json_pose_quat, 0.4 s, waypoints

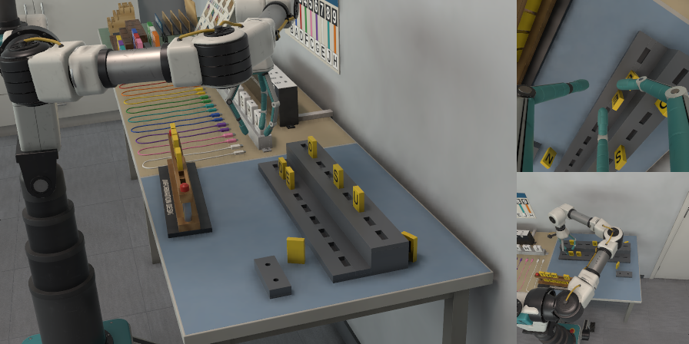R 523 -46 163, -3 -3 -100, 100 -2 -3, 46, tips 0 -29 199, 25 15 200, -25 14 199. Base. Camera 141 -1666 813, 21 89 -42, 97 -25 -6
{"arm": {"position": [0.523, -0.046, 0.163], "rotation": [0.000, 0.714, 0.700, -0.023], "gripper": 0.046, "thumb": [0.000, -0.029, 0.199], "index": [0.025, 0.015, 0.200], "middle": [-0.025, 0.014, 0.199]}, "base": [0.000, 0.000, 0.000]}

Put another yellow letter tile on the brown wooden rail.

{"arm": {"position": [0.669, -0.030, 0.128], "rotation": [0.004, 0.708, 0.707, -0.003], "thumb": [0.000, -0.030, 0.199], "index": [0.025, 0.014, 0.200]}}
